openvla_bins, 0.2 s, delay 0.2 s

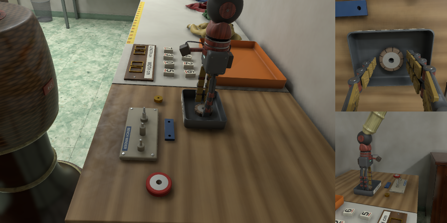R 112 -24 711, -7 79 60, -2 -61 80, 66. Camera 1204, 6 -79 -61

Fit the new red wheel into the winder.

118 130 102 129 128 128 128
